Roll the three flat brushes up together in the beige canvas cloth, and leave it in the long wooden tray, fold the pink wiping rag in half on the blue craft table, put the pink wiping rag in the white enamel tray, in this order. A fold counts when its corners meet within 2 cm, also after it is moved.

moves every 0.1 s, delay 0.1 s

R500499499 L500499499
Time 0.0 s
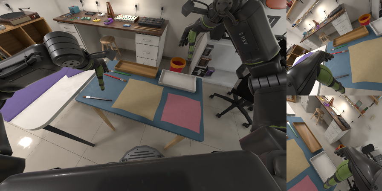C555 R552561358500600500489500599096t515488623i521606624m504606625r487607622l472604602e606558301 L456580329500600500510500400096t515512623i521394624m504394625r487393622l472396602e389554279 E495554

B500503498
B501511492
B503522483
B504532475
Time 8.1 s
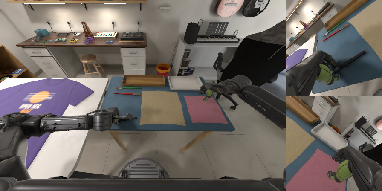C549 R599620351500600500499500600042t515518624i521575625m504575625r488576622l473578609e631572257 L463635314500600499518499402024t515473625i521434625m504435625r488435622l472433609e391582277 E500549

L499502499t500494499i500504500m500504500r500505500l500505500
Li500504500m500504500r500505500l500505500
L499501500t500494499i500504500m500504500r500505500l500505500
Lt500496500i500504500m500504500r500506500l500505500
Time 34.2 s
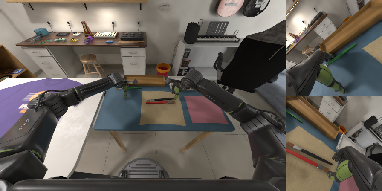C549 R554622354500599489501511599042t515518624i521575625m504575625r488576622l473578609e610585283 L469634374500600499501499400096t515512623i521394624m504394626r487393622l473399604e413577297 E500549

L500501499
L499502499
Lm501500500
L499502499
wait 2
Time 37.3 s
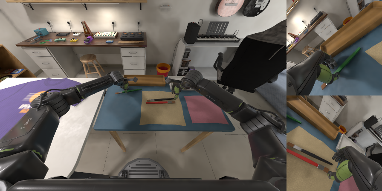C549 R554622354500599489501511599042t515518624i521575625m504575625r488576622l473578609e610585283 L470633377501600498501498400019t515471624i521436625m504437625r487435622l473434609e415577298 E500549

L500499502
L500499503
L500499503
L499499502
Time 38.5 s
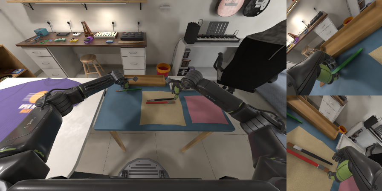C549 R554622354500599489501511599042t515518624i521575625m504575625r488576622l473578609e610585283 L470635381501600499501499400019t515470624i521436625m504437625r487435622l473434609e417577299 E500549

hold
Lt500495500i500504500m500505500r500505500l500505500
Lm500505500
Lt500495500i500504500m500505500r500506500l500505500
Lt500496500i500505500m500505500r500506500l500505500
L499502498t500498500i500505500m500505500r500506500l500505500
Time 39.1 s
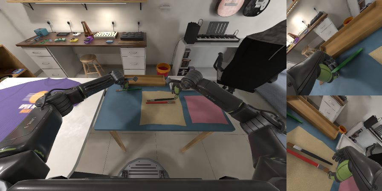C549 R554622354500599489501511599042t515518624i521575625m504575625r488576622l473578609e610585283 L469635381501600499501499400011t515466624i521439625m504441625r487440622l473439609e417577299 E500549

Lt500499500i500502500m500501500l500505500
Lt500494498i500502499m500500499
Lt501491497i500503498m500501499
Lr500502499
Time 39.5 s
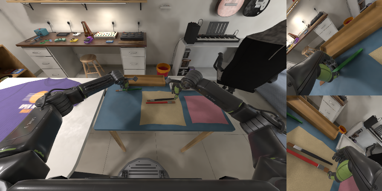C549 R554622354500599489501511599042t515518624i521575625m504575625r488576622l473578609e610585283 L469634381501600499501499400010t515466625i521440626m504443626r487446622l472444609e417577299 E500549

Lt500492498i499505499m500503499l500501500
hold
hold
hold
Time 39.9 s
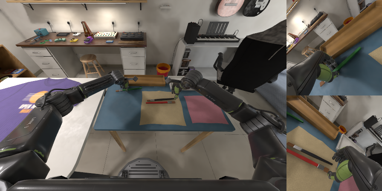C549 R554622354500599489501511599042t515518624i521575625m504575625r488576622l473578609e610585283 L470634381501600499501499400009t515465624i521440626m504443625r487446622l472446609e417577299 E500549

R521499497502500500500 L499495498500500501500
R543499495503500499500 L500485498501500502500
R553498493504500500500 L504471496
R552498492504500500500 L511465493
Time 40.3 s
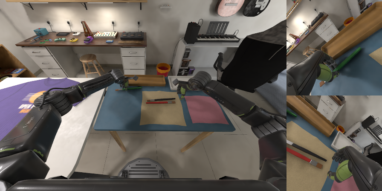C549 R569622352500600493501507600042t515518624i521575625m504575625r488576622l473578609e620581274 L470629380499600500501500400009t515465624i521440626m504443625r487446621l472446609e416575299 E500549

R552499493504500500500 L526475486500501500500
R551499494504499500500 L541491478500502500500e516497507
R551499494503499500500 L547499474500503500500
R547499494503500500500 L548499474
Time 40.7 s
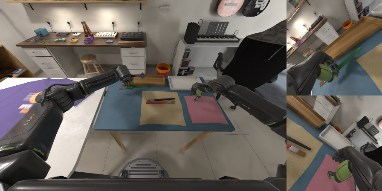C549 R588622351500600498500502600042t515518624i521575625m504575625r488576622l473578609e628576263 L483623374499600500499500400009t515465624i521440626m504443625r487447621l472446609e419573301 E500549

R529499495 L548500473500502500500
L548500473500503499500e529503507
L547500474499503499500
L547499475500503500500
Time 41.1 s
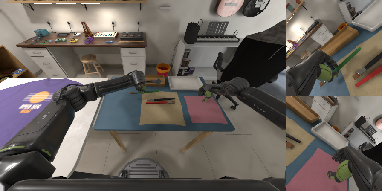C549 R599622350500600500500500600042t515518624i521575625m504575625r488576622l473578609e631571256 L504623363499600500495500400009t515465624i521440626m504443625r487447621l472446609e430575305 E500549

L547500474500502500500
L546501474500502500500
L535510480500502500500e530505499
L522519487t499492498i500506498r501500500e520507497
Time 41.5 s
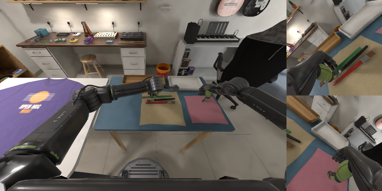C549 R598622350500600500500500600042t515518624i521575625m504575625r488576622l473578609e631571256 L524624352499600500491500400009t515465624i521440626m504443625r487447621l472446609e445577306 E500549

L509519493
L502514497
L499508499
hold
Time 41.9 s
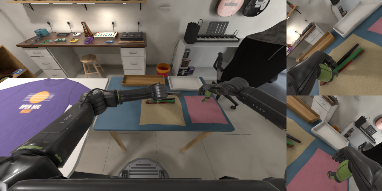C549 R598622350500600500500500600042t515518624i521575625m504575625r488576622l473578609e631571256 L528632350499600500491500400009t515465625i521441626m504443626r488446622l472446609e451581305 E500549

hold
R488499506 Lt499494498i500503499m500502499
R475500513 Lt500498500i500501500m500501500
R469501516 Lt500501500i500499500m500499500r500499500l500499500
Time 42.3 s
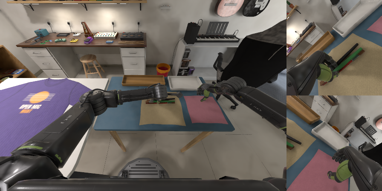C549 R595622352500600500500500600042t515518624i521575625m504575625r488576622l473578609e630573258 L528632350499600500491500400009t515465625i521441626m504443626r488446622l472446609e451581305 E500549

R470500516 L498496500t500503500i500497500m500497500r500496500l500496500
R471500515 L498484500501500499500t500505500i500495500m500494500r500494500l500494500
R471500515 L496472502t500516499i500485499m500488499r500481500l500481500
R471500515 L485475510501499499500i500487500m500487500l500484500
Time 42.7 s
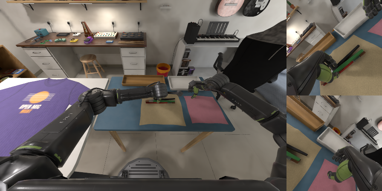C549 R582623359500600500500500600042t515518624i521575625m504575625r488576622l473578609e624579268 L528628350500600501491501400018t515470625i521436626m504438626r488441622l472441609e450580305 E500549

R470500515 L473485520500497499500t500510500m500488500l500489500
R470500516e479512522 L465494527500496500500t500503500i500497500r500495500l500493500e479493502
R471500515 L463499529500497500500m500497500e479494501
R473503513 L463501528500497500500e480497499
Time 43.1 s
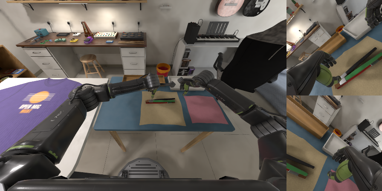C549 R568624367500600500500500600042t515518624i521575625m504575625r488576622l473578609e613584280 L515623361500600501496501400043t515482624i521425625m504424625r488425622l472423610e441575306 E500549

R478507511 L465502527500496500500e485498499
R487513506 L476512518
R495516502 L488520508
R499510499 L496515501
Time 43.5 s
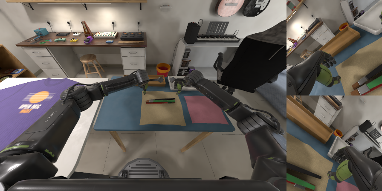C549 R563629370500600500500500600042t515518624i521575625m504575625r488576622l473578609e608587283 L505628370500600500499500400043t515482624i521425625m504424625r488425622l472423610e437576305 E500549

L498505499501499500500
hold
R499499499
hold
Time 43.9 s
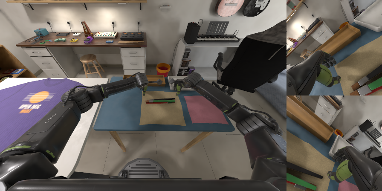C549 R562630370500600500500500600042t515518624i521575625m504575625r488576622l473578609e608587283 L504630370500600501500501400043t515482624i521425625m504424625r488425622l472423610e436577305 E500549

hold
hold
R499498500
hold
hold
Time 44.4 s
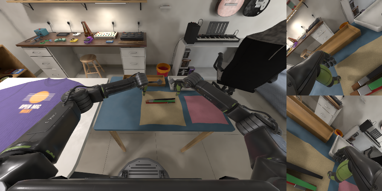C549 R562630370500600500500500600042t515518624i521575625m504575625r488576622l473578609e608587283 L504630370500600501500501400043t515482624i521425625m504424625r488425622l472423610e436577305 E500549

R499499499
hold
R499502497 L502502499500501500500
R499507495500501499500 L506507499499502500500
R499511496 L506512498
R499512497 L503513498
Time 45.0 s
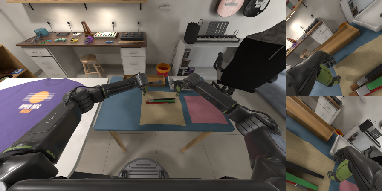C549 R562632369501600500501500600042t515518624i521575625m504575625r488576622l473578609e608589283 L506632370500600500498500400043t515482624i521425625m504424625r488425622l472423610e439579305 E500549

R499510498 L500511499
R499506499 L498507499
R500505500m500501500 L498506499
R500505500500500500500 L498505499
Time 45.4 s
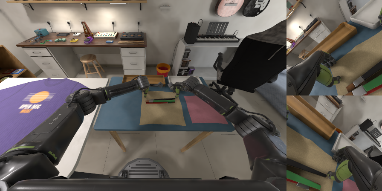C549 R562636369500600500501500600042t515518624i521575625m504575625r488576622l473578609e608590283 L507635370501600501498501400042t515482624i521425625m504425625r488425622l472423610e439580305 E500549

hold
Rm500501501 Lt501500500
Rm500501501
Lt501499500
Rm500502501
Rt500505500i500496500m500496500r500495500l500497500 Lt501495500i500505500m500505500r500505500l500503499
hold
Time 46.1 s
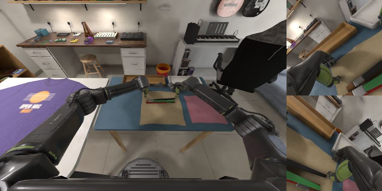C549 R562636370500600500501500600042t515517624i521574625m504574625r488575622l473578610e608590283 L507635370501600501498501400042t515482624i521425625m504425625r488426622l472423609e439580305 E500549

R499504498i500496500m500495500r500495500l500497500 L498504499t500495500m500505500r500505500l500504500
Rt500505500i500496500m500496500r500495500l500496500 Lt500495500i500505500m500505500r500506500l500506500
R500504499i500496500m500496500r500495500 Li500505500m500505500
R500504499499500500500t501500500i500496500m500496500r500495500l500496500 Lt501500500i500505500m500505500r500506500l500505500
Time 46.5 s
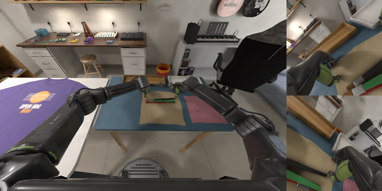C549 R562635370500600500501500600034t514519624i521569625m504568625r488568622l473573609e608590283 L507635370501600501498501400032t515479624i521431625m504432625r488433622l472430609e439580305 E500549

Ri500496500m500496500r500494500l500496500 Li500505500m500505500r500506500l500505500
Ri500496500m500496500r500494500l500495500 Li500505500m500505500r500506500l500505500
Ri500496500m500496500r500494500l500495500 Li500505500m500505500r500506500l500505500
Ri500496500m500496500r500494500l500495500 Li500505500m500505500r500506500l500505500
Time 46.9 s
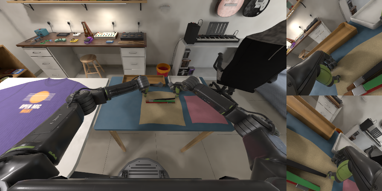C549 R562635370500600500501500600032t515518624i521565625m504564625r488561622l473568610e607589283 L507635370501600501498501400028t515480624i521436625m504438625r488439622l472435609e439580305 E500549

Ri500496500m500496500r500494500l500494500 Li500505500m500505500r500506500l500505500
Ri500496500m500496500r500494500l500494500 Li500505500m500505500r500506500l500505500
Ri500496500m500496500r500494500l500494500 Li500505500m500505500r500506500l501505500
Ri500496500m500496500r500494500l500494500 Li500505500m500505500r500506499l501505500
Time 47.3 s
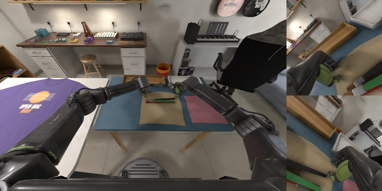C549 R562635370500600500501500600026t515518624i521560625m504558625r488553622l472560610e608589283 L507635370501600501498501400021t515480624i521442625m504445625r488448622l472442609e439580305 E500549

Ri500496500m500496500r500494500l500494500 Li500505500m500505500r500505499l500505500
Ri500496500m500496500l500494500 Li500505500m500505500l500505500
Ri500496500m500496500l500494500 L499504498i500505500m500505500l500505500
Ri500496500m500496500l500495499 Li500505499m500504500l500504500
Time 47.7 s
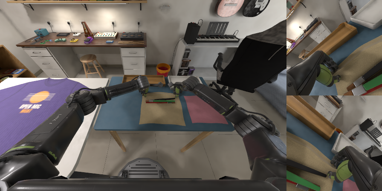C549 R562635370500600500501500600021t515519624i521555625m504553625r487547622l472552610e608589283 L507635370501600501498501400015t515480624i521449626m504451625r488453621l472449609e439580305 E500549

R500505497i500496500m500496500 Lt500494500i500503499m501500500
Ri500496500m500496500 Lt501481497i500506498m500502499
R500504498i500496500m500496500 Lt503469491i499512495m500505497
Ri500496499 Lt504462485i498517491m501510495
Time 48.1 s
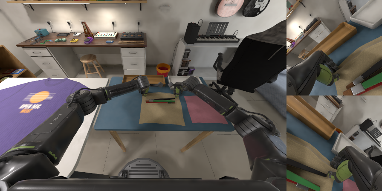C549 R562636370500600500501500600016t515519624i521551625m504549625r488547622l472549609e608589283 L507635370500600500498500400002t515471624i521454624m504453624r488453621l472451609e440580305 E500549

R499505498t500512499m500499500 L498503500t504468486i497517491
Rt502526495i499492496m500497498 L498503499499500500500t504468486
Rt503537488i499487493m501494496
Rt504535487i499485493m501491496 L498504500
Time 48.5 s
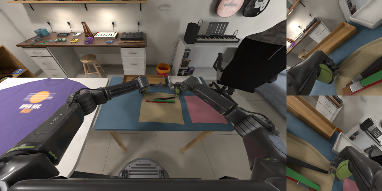C549 R562636370500600499501501600000t515531623i520545623m504546624r488547622l472549609e608589283 L507635370501600500498500400000t515466623i522453625m504457623r488453621l472451609e440580305 E500549

R500503499499500499500 Lt504468485
Rt504530487i499483492
Rt504531486i498482491
R500503499500500500500t504532486
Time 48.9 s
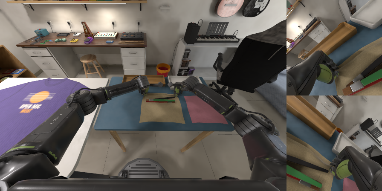C549 R562636370501600499501501600000t515534623i520546624m503543624r488547622l472549609e607589284 L507635370501600500498500400000t515465623i522452625m504457623r488453621l472451609e440580305 E500549

hold
Rt504532485i497483491
R500502498 L498503499
R500496496 L497497496500499501500
R501487494501501500500 L497488492501499502500
R501478488t504532485 L496480487
